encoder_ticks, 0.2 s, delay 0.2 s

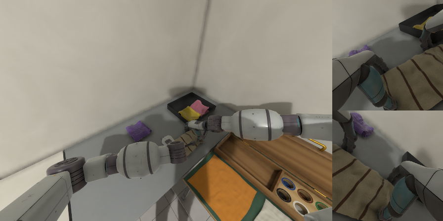R joints 87 66 -107 112 36 -33 46, 611 -295 826, 4 -6 -100, 89 46 1, 92, tips 21 2 153, 30 114 154, 6 114 154. L joints 62 19 -87 113 9 -100 112, 524 -115 826, 8 -15 -98, -92 -38 -2, 92, tips 21 -2 153, 30 -114 155, 6 -114 155. Torso joints 531. Base. Head -10 42. Camera 158 -15 1514, 73 -13 -67, -17 -98 0
3038,2803,833,3319,2452,1675,2574,92,21,2,153,30,114,154,6,114,154,2756,2269,1053,3338,2152,905,3321,92,21,-2,153,30,-114,155,6,-114,155,531,0,0,2048,1934,2527

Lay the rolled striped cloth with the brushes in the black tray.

3033,2802,834,3315,2447,1677,2577,91,21,3,153,30,114,154,6,114,154,2754,2269,1052,3334,2149,909,3321,92,21,-2,153,30,-113,155,6,-115,155,531,0,0,2048,1933,2527
